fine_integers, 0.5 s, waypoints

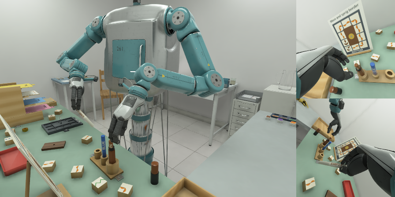R 374 -80 179, 31 18 -93, 64 68 35, 8, tips 15 35 125, 22 57 125, 5 59 125. L 433 192 148, 8 -20 -98, -97 -24 -3, 32, tips 15 -24 124, 24 -71 125, 6 -71 125. Base. Camera 803 512 417, -83 -48 -28, -50 87 1
37432,-8036,17899,10883,26749,4252,773,1543,3525,12459,2154,5702,12533,478,5895,12461,43268,19191,14802,23774,-18675,2801,3223,1477,-2374,12417,2380,-7083,12537,629,-7112,12502,0,0,0

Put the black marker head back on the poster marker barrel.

37417,-8014,17914,10883,26749,4246,0,1808,4657,12135,2070,4830,12168,400,5629,12315,40622,30735,11044,24716,-19377,102,4226,1478,-1829,12388,2367,-7539,12511,627,-7518,12496,-21,10,1
